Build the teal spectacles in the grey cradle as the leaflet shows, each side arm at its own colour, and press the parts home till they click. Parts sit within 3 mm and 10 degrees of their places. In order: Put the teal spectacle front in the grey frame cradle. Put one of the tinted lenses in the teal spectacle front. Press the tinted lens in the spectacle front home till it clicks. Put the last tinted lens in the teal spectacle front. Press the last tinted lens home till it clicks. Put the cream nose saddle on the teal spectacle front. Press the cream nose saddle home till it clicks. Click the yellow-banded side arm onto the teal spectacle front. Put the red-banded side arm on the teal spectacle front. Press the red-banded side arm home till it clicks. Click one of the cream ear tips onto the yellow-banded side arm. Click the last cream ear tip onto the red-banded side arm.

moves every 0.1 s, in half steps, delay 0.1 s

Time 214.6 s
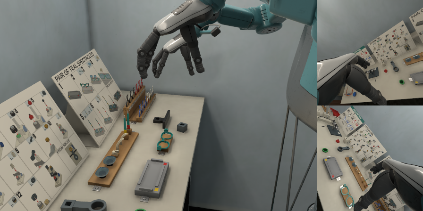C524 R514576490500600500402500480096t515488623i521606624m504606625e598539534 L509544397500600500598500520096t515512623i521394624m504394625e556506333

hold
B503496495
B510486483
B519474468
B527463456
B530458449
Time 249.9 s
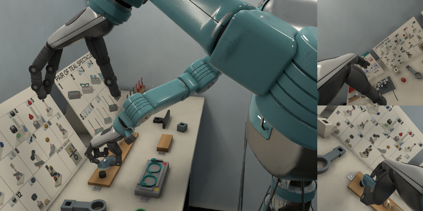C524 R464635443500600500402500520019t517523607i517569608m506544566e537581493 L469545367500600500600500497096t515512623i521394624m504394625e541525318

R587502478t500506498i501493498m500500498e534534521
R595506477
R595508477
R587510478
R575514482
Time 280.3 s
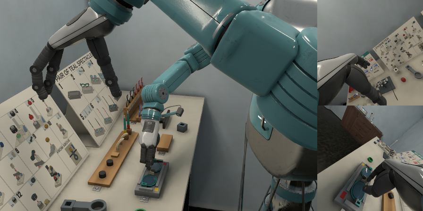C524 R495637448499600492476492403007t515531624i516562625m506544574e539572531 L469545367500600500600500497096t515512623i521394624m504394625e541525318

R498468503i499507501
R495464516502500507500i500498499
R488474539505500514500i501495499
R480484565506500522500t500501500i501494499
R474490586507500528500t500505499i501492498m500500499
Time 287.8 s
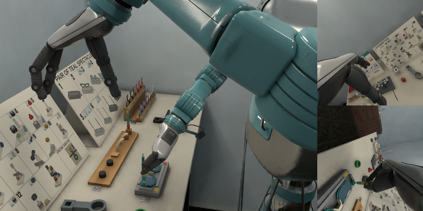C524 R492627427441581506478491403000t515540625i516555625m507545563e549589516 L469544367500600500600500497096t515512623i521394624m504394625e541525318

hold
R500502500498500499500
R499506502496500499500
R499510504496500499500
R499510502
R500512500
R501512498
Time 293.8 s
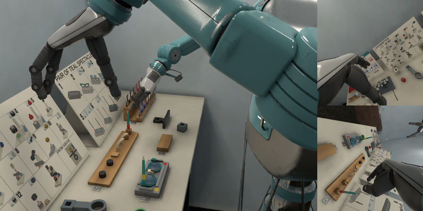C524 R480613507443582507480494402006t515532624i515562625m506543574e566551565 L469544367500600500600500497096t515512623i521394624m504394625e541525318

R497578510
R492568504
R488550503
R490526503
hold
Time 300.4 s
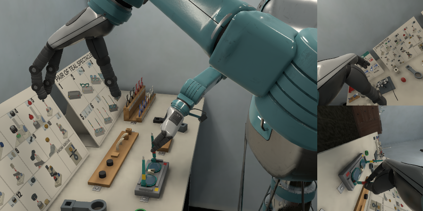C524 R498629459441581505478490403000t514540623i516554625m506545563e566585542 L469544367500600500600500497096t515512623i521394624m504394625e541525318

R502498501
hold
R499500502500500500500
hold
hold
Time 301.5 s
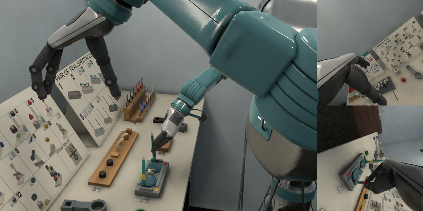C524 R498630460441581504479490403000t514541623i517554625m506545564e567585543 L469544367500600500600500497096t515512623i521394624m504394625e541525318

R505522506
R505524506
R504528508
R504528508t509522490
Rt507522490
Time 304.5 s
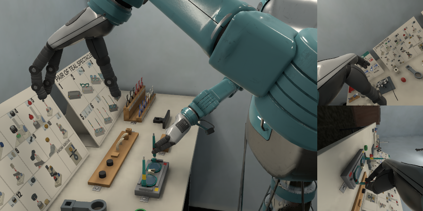C524 R500631460430570514467486407000t511541623i516555625m506545563e580594535 L469544367500600500600500497096t515512623i521394624m504394625e541525318

R500500500490500503500
R502500501485500503500
R499500502484502505500
R499502502485502503500
R499500502488502503500
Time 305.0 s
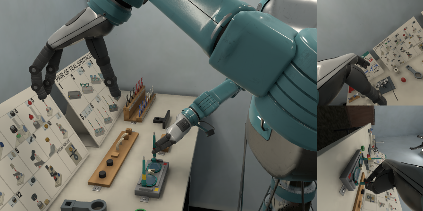C524 R500631460429570508467476409000t511541623i516555625m506545563e584594536 L469544367500600500600500497096t515512623i521394624m504394625e541525318

hold
hold
hold
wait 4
R500504500
R498508499
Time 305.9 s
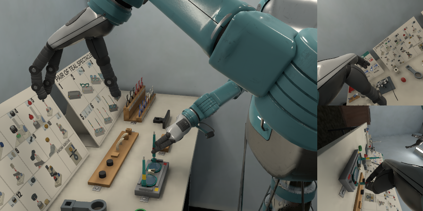C524 R499631460428569504467471410000t511541623i516555625m506545563e586595535 L469544367500600500600500497096t515512623i521394624m504394625e541525318

R498510499
R498510499
R500510500
hold
hold
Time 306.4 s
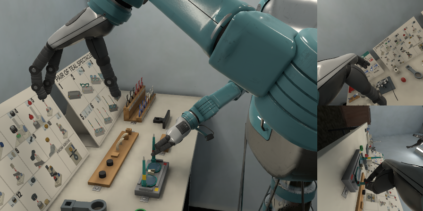C524 R499634459428569504467471410000t511541623i516555625m506545563e587595534 L469544367500600500600500497096t515512623i521394624m504394625e541525318

R500500500
hold
hold
hold
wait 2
R499500502
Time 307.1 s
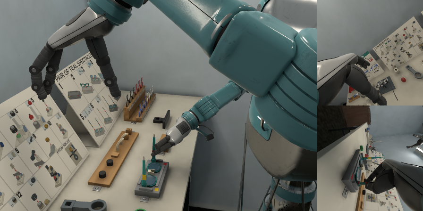C524 R499634459428569504467471410000t511541623i516555625m506545563e587595534 L469544367500600500600500497096t515512623i521394624m504394625e541525318

Rt502507498i501493498
Rt501502499i501498499
R500500500t500499500i500501500
hold
Rt500498500i499502500
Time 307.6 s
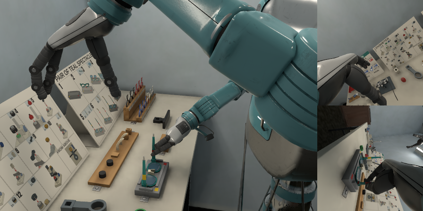C524 R499634460428569505467471410000t511540623i516556626m506545563e587595534 L469544367500600500600500497096t515512623i521394624m504394625e541525318

Rt500497500i499502500
Rt501494500i499505499m500500502
Rt503494501i500505500
Rt503495501m500499507
Rt503497501m500499504
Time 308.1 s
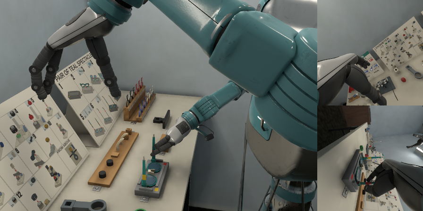C524 R499634460428569505467471410004t512534624i516561625m506544565e587595534 L469544367500600500600500497096t515512623i521394624m504394625e541525318

R500498500m500498505
R503486500i499500500m500499504
R507474498
R508472499501498498500m500500502
R507476498502496497500m500501502
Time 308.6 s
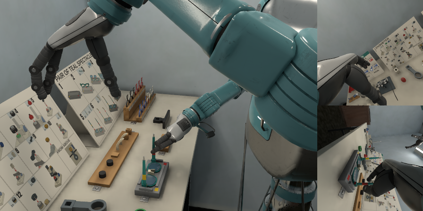C524 R500629459428569504467471410006t514532624i515562625m506542572e586594536 L469544367500600500600500497096t515512623i521394624m504394625e541525318

R505482496507492490500
R504486498511488486500
R506488499515484481500m500501501
R506488499516482479500
R506490499513484483500
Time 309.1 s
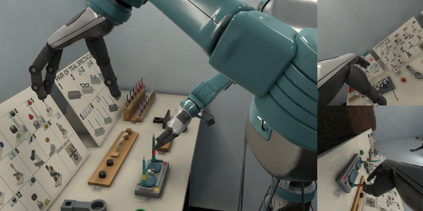C524 R502626459437577504475485404007t515531624i515562625m507544574e573587543 L469544367500600500600500497096t515512623i521394624m504394625e541525318

R503494500510488487500
R503496500
hold
hold
hold
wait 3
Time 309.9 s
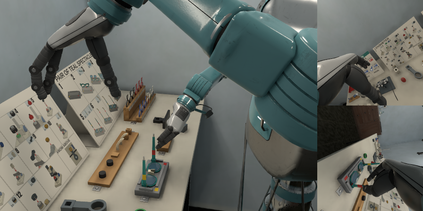C524 R503625459441581505479490403007t515531624i515562625m507544574e568584544 L469544367500600500600500497096t515512623i521394624m504394625e541525318

R490512500
R480522500501500498500
R476524502
R480522503
R489512501
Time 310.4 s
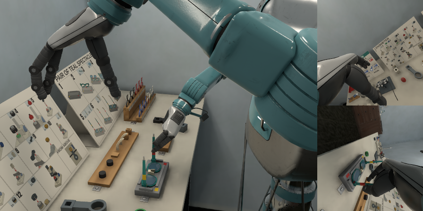C524 R499630459442581505479491403007t515531624i515562625m507544574e566584542 L469545367500600500600500497096t515512623i521394624m504394625e541525318

hold
hold
R500502500t500503500i500497500
Rt501505500i501495500
R500500500t501505500i501495500
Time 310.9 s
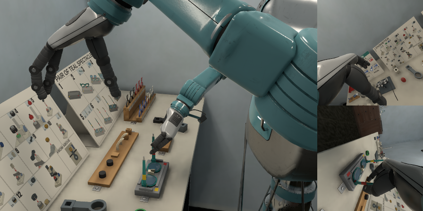C524 R498630459442581505479491403005t515533624i515561626m507544574e566584542 L469544367500600500600500497096t515512623i521394624m504394625e541525318

Rt500505500i500495500
Rt500505500i500495500
Rt500505500i501494500
Rt500501500i500497500
Rt501504498i501494498m500500499
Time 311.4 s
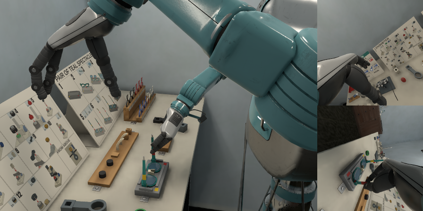C524 R498630459442581505479491403000t515538625i516555627m507544574e566584542 L469544367500600500600500497096t515512623i521394624m504394625e541525318

Rt501509496i502491496m500500497
Rt502512496i502491496
Rt501513495i501493496m500500497
Rt501512496i501494497m500500497
R500504500t502519493i502486493m500500497
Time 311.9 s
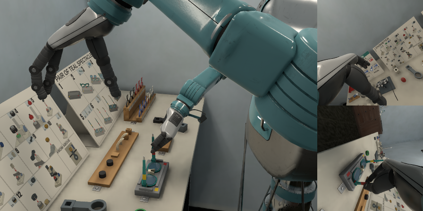C524 R498630459442581505479491403000t515538624i516553626m507544571e566584542 L469544367500600500600500497096t515512623i521394624m504394625e541525318

R502508501t504526489i505476488m500500497
R502510501t504526488i505475487m500500497
R502514504m500500497
R502516504i505474487m500500497
R502520507t505524489m500500497
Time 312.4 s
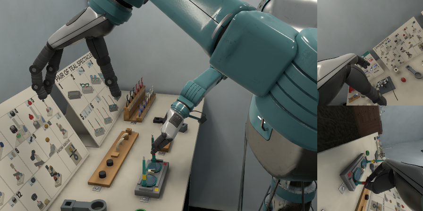C524 R498631459441580504479490403000t514541623i516554625m507544565e566585542 L469544367500600500600500497096t515512623i521394624m504394625e541525318

R502522507
hold
hold
hold
hold
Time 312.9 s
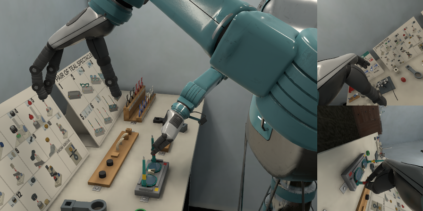C524 R498632459441580504479490403000t512542623i516554626m507544563e567585542 L469544367500600500600500497096t515512623i521394624m504394625e541525318

R501510506t508523490i505473486m500501499
R501502506t506517493i504479490
Rt502506498i501493497m500499500
R500504503t499500500i500501500m500499501
Rt499499500i500501500
Rt499498500i500501500
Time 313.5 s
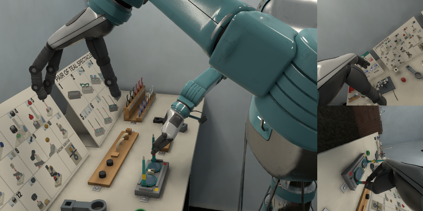C524 R499631460441581505479491403000t513541623i516556626m507544563e567584543 L469544367500600500600500497096t515512623i521394624m504394625e541525318

Rt500498500i500501500
Rt500494500i499505500m500500501
Rt502493500i499506499m500500504
hold
Rt502497501i500502500m500499507
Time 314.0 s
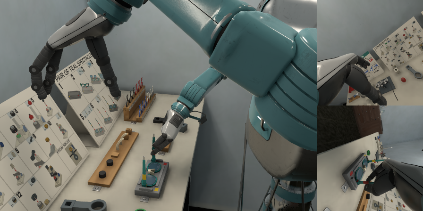C524 R499632460442581505479491403002t513535623i515561626m507544565e567584543 L469544367500600500600500497096t515512623i521394624m504394625e541525318

R503498500t501498501
R512490497t501499501m499500505
R525480494i500499500
R530462493
R526446495m500500501
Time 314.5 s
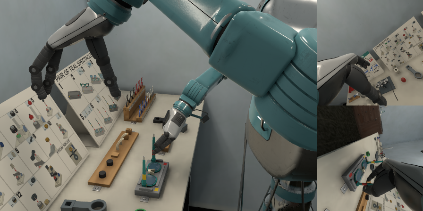C524 R502629459442581505479491403007t515531625i516563626m506543573e568584544 L469544367500600500600500497096t515512623i521394624m504394625e541525318

R514426498
R500416503498500499500
R486426512498500493500
R471444525499500489500t501501500i500499500
R448464541497498480500t500501500
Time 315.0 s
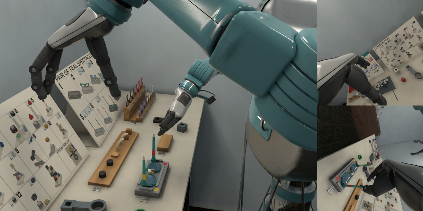C524 R504612460443582504479490403007t515531625i516562626m506543574e564579547 L469544367500600500600500497096t515512623i521394624m504394625e541525318

R429482557495496474500
R415490568493496470500
R411496573494498468500
R410496575493498467500
R414500570492496468500
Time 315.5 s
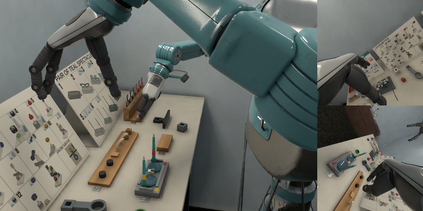C524 R486607475463593500479492403005t515532625i516562626m506543574e553564552 L469544367500600500600500497096t515512623i521394624m504394625e541525318

R423508562492496471500
R435522551495498476500
R455540536498498483500
R473554522497500490500
R487564513
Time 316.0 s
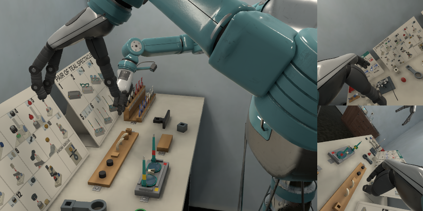C524 R468611489486599494480491402005t515532625i516562626m506543574e542562544 L469544367500600500600500497096t515512623i521394624m504394625e541525318

R495568506501500498500
R500570500
R501566498
R502558501
R500548500
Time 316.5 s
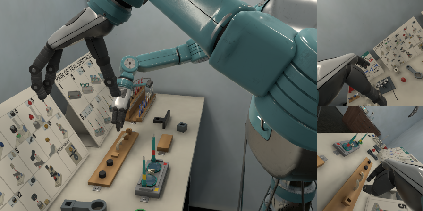C524 R467629491489599493480491402005t515532625i516562626m506543574e540569537 L469544367500600500600500497096t515512623i521394624m504394625e541525318

R500528500
R500510500
hold
hold
hold
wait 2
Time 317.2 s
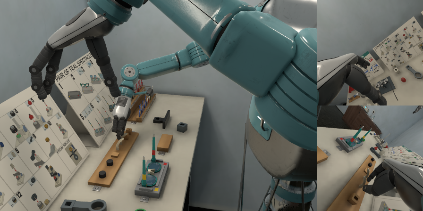C524 R467635491489599493480491402005t515532625i516562626m506543574e540571534 L469544367500600500600500497096t515512623i521394624m504394625e541525318

R500512500
R500526500
R501532498
R500528500
R502518501
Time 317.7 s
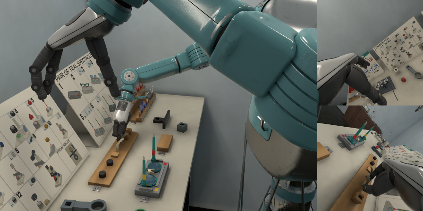C524 R467640491489599493480491402005t515532625i516562626m506543574e540573532 L469545367500600500600500497096t515512623i521394624m504394625e541525318

hold
hold
R500500500502500501500t500503500i500497500
Rt500505500i500494500
Rt500506500
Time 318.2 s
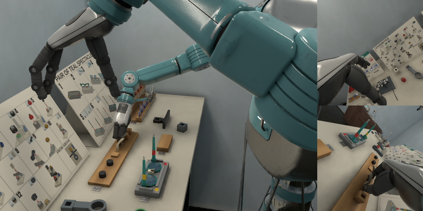C524 R467642491488599494480492402002t515535625i516559626m506543574e540573531 L469544367500600500600500497096t515512623i521394624m504394625e541525318

Rt500505500i501494500
Rt500501500i501494500
Rt501504498i501496498
Rt501508497i501493497m500500498
Rt501513496i501490496m500500497
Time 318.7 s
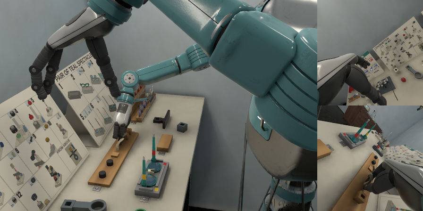C524 R467641491488599494480492402000t515537625i516555626m506543574e540573531 L469544367500600500600500497096t515512623i521394624m504394625e541525318

Rt501511496m500500497
Ri502489496m500500497
Rm500500497
Rm500500497
hold
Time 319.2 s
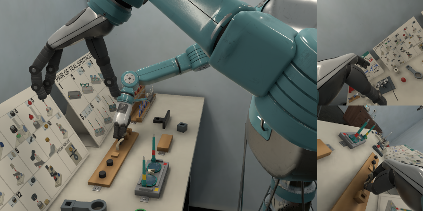C524 R467642491488599494480492402000t515538624i516555626m506543569e540573531 L469544367500600500600500497096t515512623i521394624m504394625e541525318

Rm500500497
R500492500
R500478500t502511497m500500497
R500458500
R500444500m500501498e504476531
R500442497e503474530
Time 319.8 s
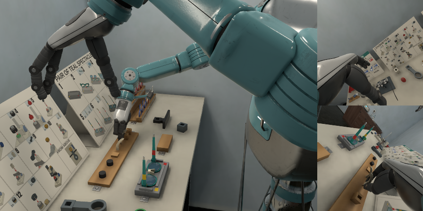C524 R467635491488599494480492402000t515538624i516555626m506544564e541571535 L469544367500600500600500497096t515512623i521394624m504394625e541525318

R503452492e501480521
R511462473498500499500
R520466447
R528468423
R535470408500502500500
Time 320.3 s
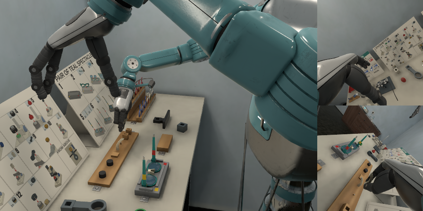C524 R469625485488599494480492402000t515538624i516555626m506545564e541568539 L469544367500600500600500497096t515512623i521394624m504394625e541525318

R538470398498502499500
R539470396
R539470396
R539470396498502499500e476498466
R539470396e473498459
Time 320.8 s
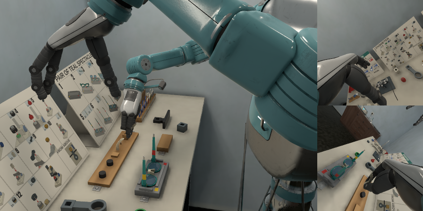C524 R479617459489599494479491403000t515538624i516555626m506545564e539569535 L469545367500600500600500497096t515512623i521394624m504394625e541525318

R539468396e472502451
R539474404501500498500e474508445
R534478413501502498500e477508445
R527492432e486508456
R517506458
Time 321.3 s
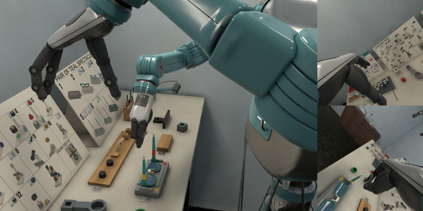C524 R489610433490599494477492403000t515538624i516555626m506545564e532570522 L469545367500600500600500497096t515512623i521394624m504394625e541525318

R507512480
hold
hold
R500500500
hold
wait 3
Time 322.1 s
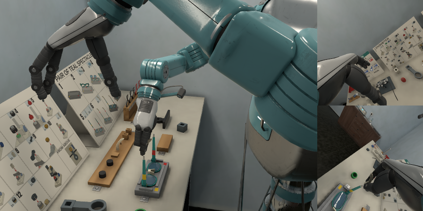C524 R491611427490599494477492403000t515538624i516555626m506545564e531571518 L469544367500600500600500497096t515512623i521394624m504394625e541525318

R500502500
R502506501502500501500
R502508501
R502510501502500501500
R502510501
R500510500
